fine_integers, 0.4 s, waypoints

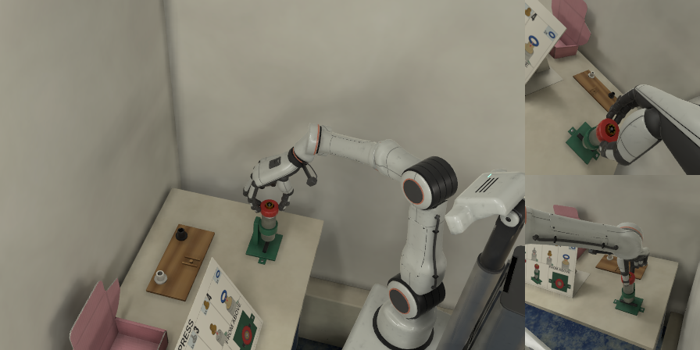R 559 -134 204, -2 -2 -100, 91 42 -3, 51, tips 22 29 177, 34 101 178, 9 102 178, -14 60 80, -31 59 72. Base. Camera 24 1007 1593, 31 -63 -71, -88 -47 3
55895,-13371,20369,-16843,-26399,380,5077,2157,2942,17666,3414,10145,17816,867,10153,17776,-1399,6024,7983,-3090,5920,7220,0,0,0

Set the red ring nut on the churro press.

55763,-13447,20280,-18958,-25102,92,3618,2389,4840,17271,3273,9092,17618,864,9333,17557,-1426,6057,7952,-3038,5916,7214,60,-39,0
